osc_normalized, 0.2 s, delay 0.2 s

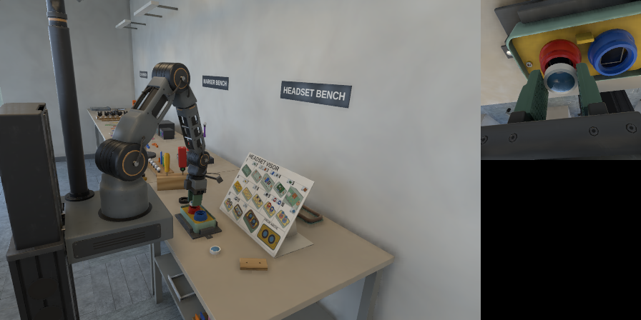R 352 151 93, -9 0 -100, 1 -100 -1, 36. Base. Camera -61 -870 610, 50 81 -29, 86 -51 5

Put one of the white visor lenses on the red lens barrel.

[0.002, 0.001, -0.025, 0.000, 0.000, 0.000, 0.33, 0.000, 0.000, 0.000]
